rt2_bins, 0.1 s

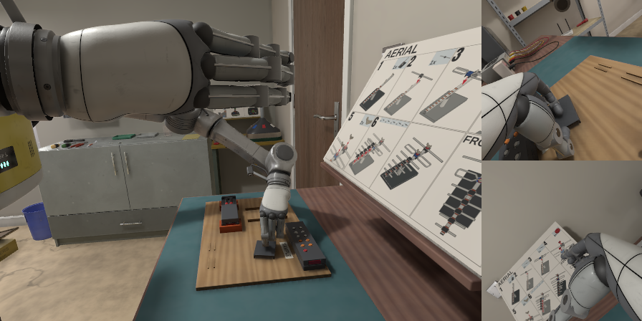R 504 -327 425, 67 73 -14, 74 -68 1, 104, tips 9 -10 133, 25 112 135, 7 113 135, -11 113 131. L 636 -12 21, -14 -7 -99, 39 91 -12, 12, tips 16 -31 122, 18 -70 123, 6 -47 80, -11 -43 71. Base. Camera 448 -627 410, 21 95 -25, 97 -23 -6

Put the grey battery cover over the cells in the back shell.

0 128 128 128 128 128 128 0 128 128 128 128 128 128 128 128 128 128 128 128 127 128 130 128 128 128 223 128 128 128 128 128 128 128 128 128 128 128 128 128 128 128
